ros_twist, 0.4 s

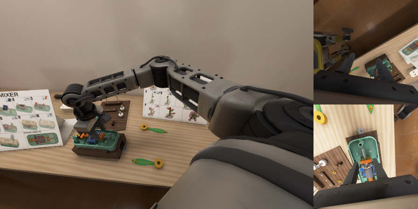R 468 -25 139, 0 0 -100, -71 70 0, 40. L 331 200 344, 0 0 -100, 100 0 0, 60. Base. Head -40 42. Camera 105 -53 547, 57 -47 -67, -64 -77 0

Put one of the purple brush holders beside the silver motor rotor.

right_twist: {linear: {x: -0.045, y: -0.111, z: 0.120}, angular: {x: 0.00, y: -0.01, z: -0.06}}
right_gripper: {position: 0.034}
left_twist: {linear: {x: 0.000, y: 0.000, z: 0.000}, angular: {x: 0.00, y: 0.00, z: 0.00}}
left_gripper: {position: 0.060}
cmd_vel: {linear: {x: 0.000, y: 0.000}, angular: {z: 0.000}}
head: {pan: 0.00, tilt: 0.00}
